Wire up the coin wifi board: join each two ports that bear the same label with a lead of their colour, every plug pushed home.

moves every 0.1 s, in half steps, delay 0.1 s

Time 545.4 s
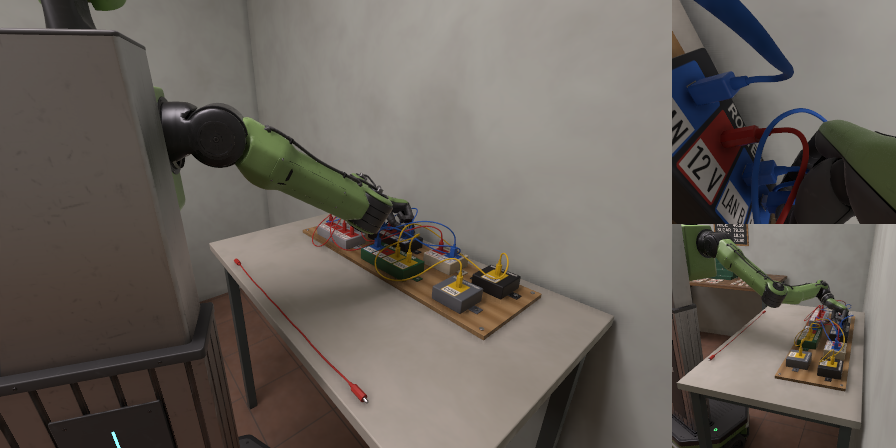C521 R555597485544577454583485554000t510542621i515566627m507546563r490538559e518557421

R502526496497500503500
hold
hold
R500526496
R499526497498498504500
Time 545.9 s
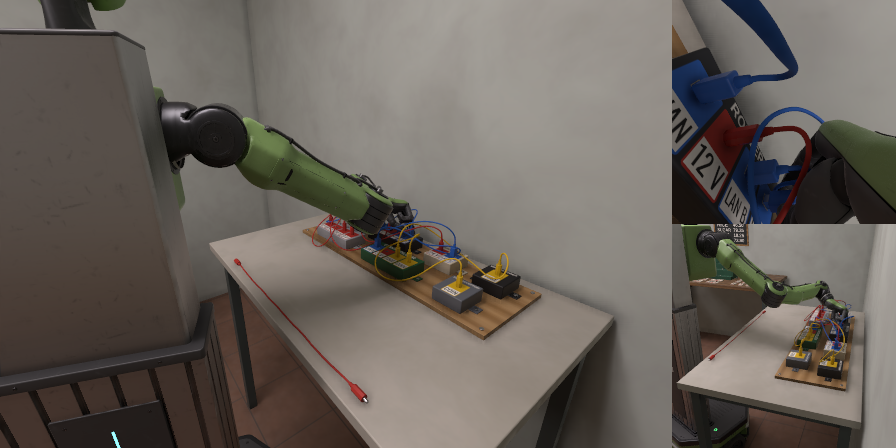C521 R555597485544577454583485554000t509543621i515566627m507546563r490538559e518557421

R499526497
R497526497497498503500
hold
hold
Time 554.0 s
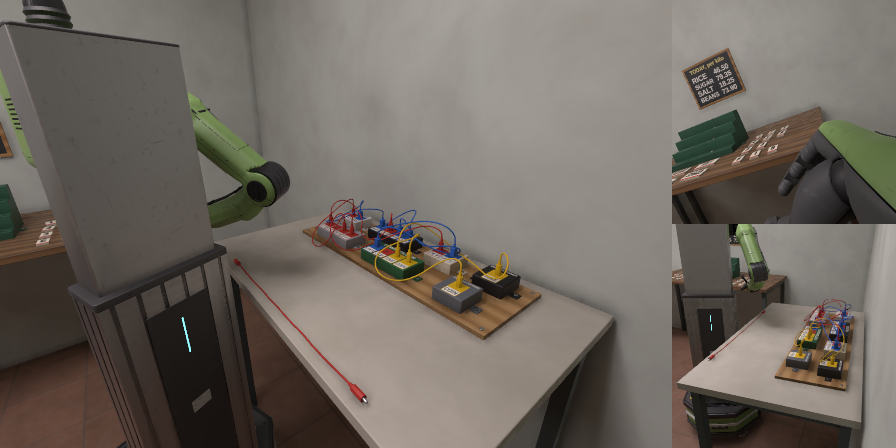C521 R346591477415548477462476589013t515527625i515566626m506543574r491540566e458545439

hold
B500501496
B499501486
B499501476
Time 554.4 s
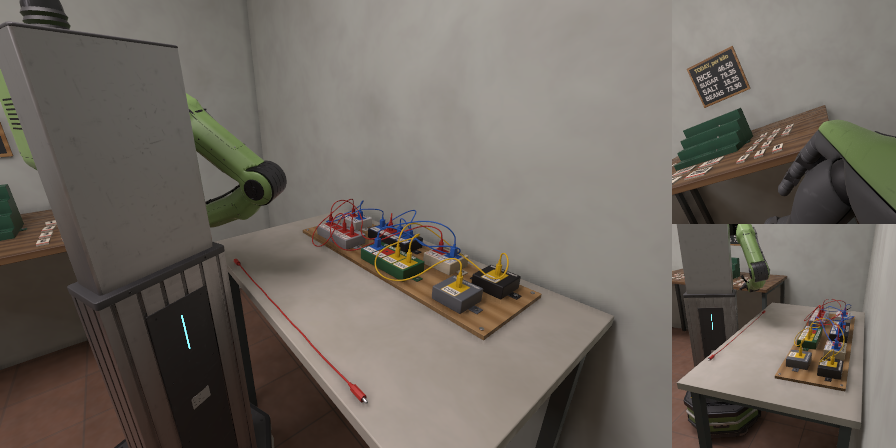C521 R345591477415548477462476589013t515527625i515566626m506543574r491540566e456544441

B499501467
B499501458
B499501450
B499501443
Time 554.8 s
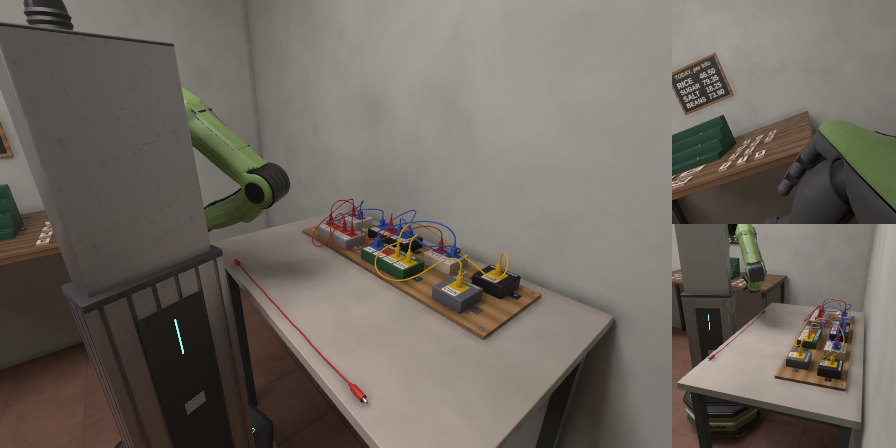C521 R354591481413548487473476593013t515527625i515566626m506543574r491540566e459544432

B499501436
B499501430
B499501425
B499501422
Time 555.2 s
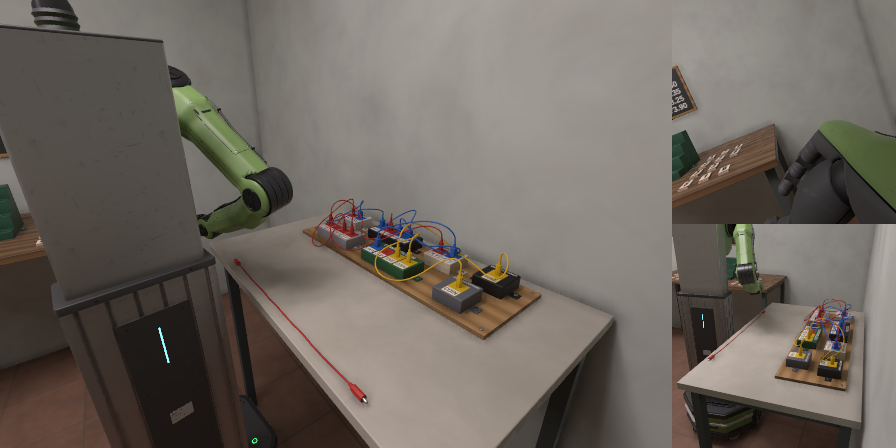C521 R369591484412548505492476597013t515527625i515566626m506543574r491540566e462544415

B499501419
B499501418
B499501417
B499501418
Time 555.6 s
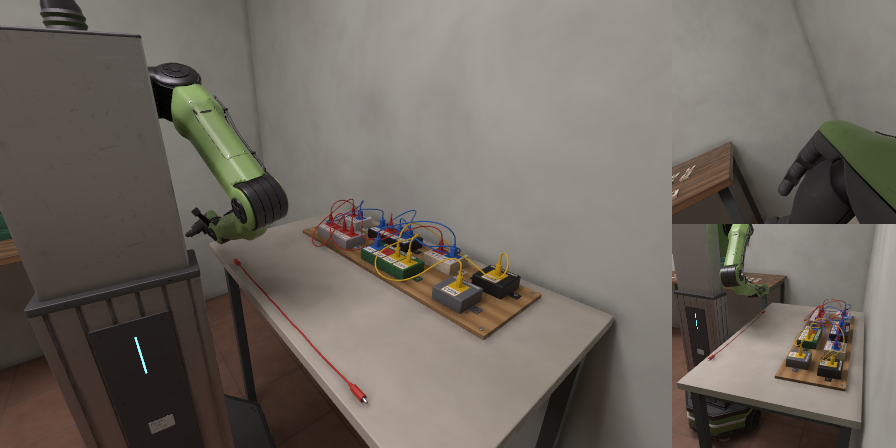C521 R386591485415548523513476596013t515527625i515566626m506543574r491540566e462544400

B499501419
B499501422
B499501426
B499502431
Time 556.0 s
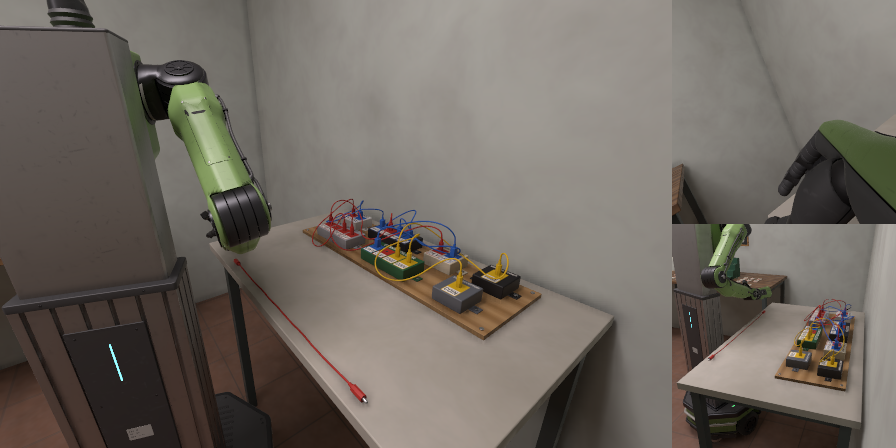C521 R404591481423548542535476591013t515527625i515566626m506543574r491540566e458544381

B500502437
B500502445
B500502451
B500502459
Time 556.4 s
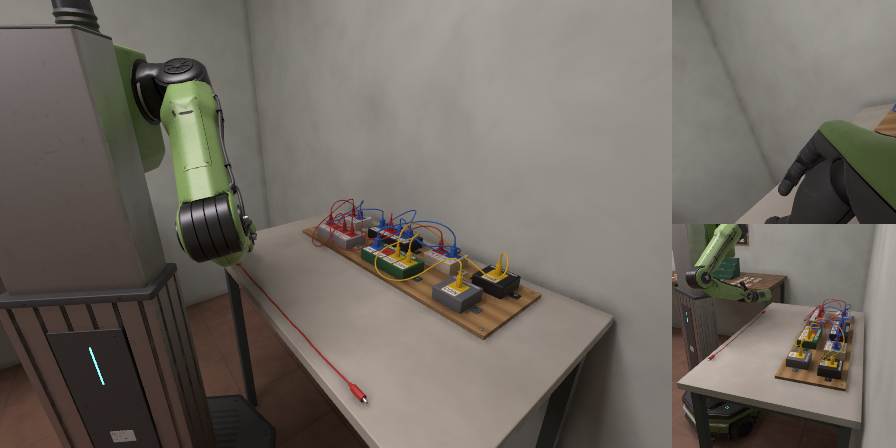C521 R418591475433548557552476582013t515527625i515566626m506543574r491540566e450544364

B500502468
B500502478
B500502487
hold
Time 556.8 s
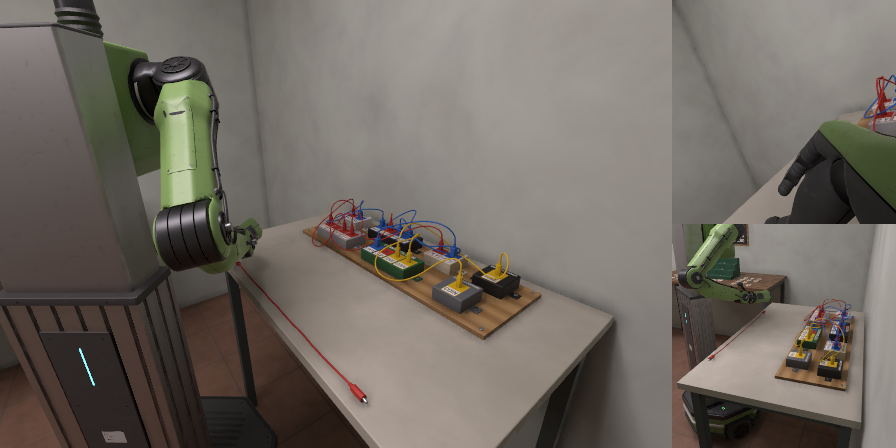C521 R422591473437548561558476578013t515527625i515566626m506543574r491540566e447544360

hold
hold
hold
hold
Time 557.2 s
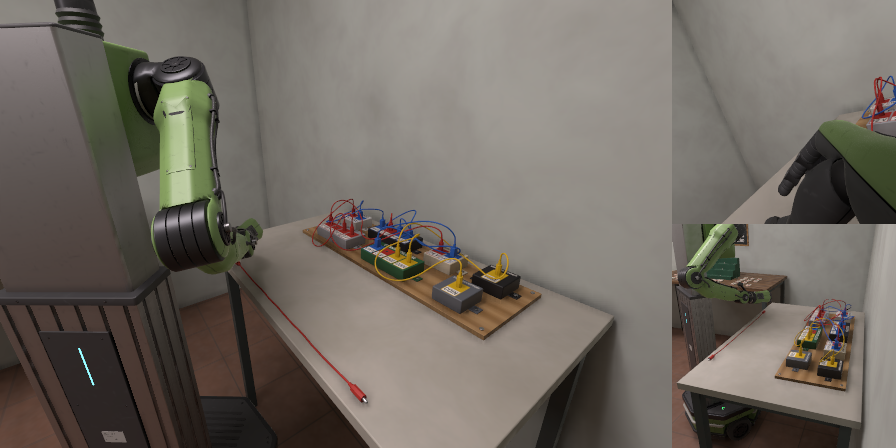C521 R423591473437548561558476578013t515527625i515566626m506543574r491540566e447544359

R500480515498494499500 B500500500
R500458529495486498500
R498448519484478493500
R493452492475470488500
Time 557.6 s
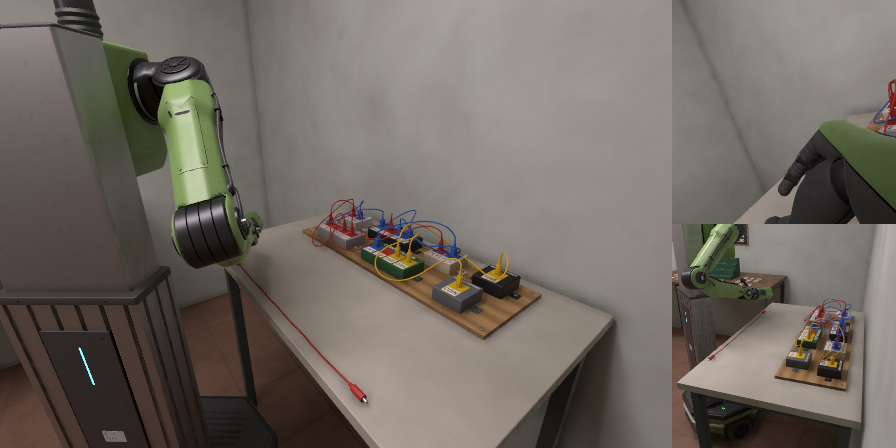C521 R422585476433553553550479584013t515527625i515566626m506543574r491540566e459543363

R487468461468468488500
R489490442466470489500
R506526439464482482500
R525554441464494473500
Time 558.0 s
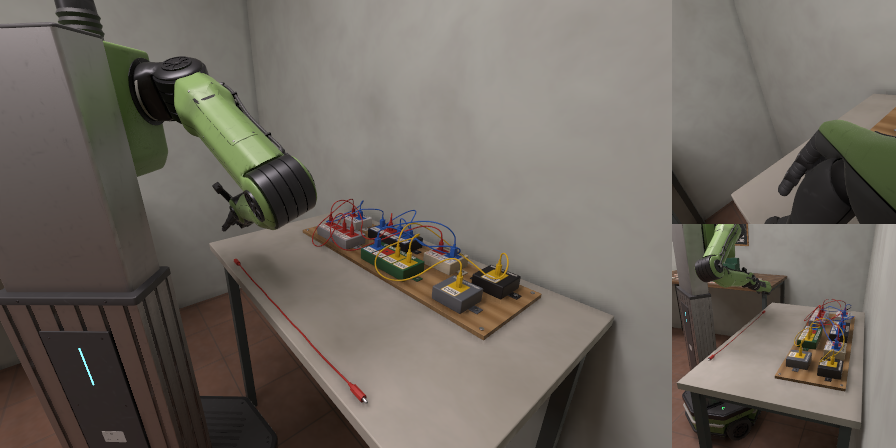C521 R420582466431567526531495595013t515527625i515566626m506543574r491540566e479531369

R533558451469502473500
R533546462475504478500
R521526479484502486500
hold
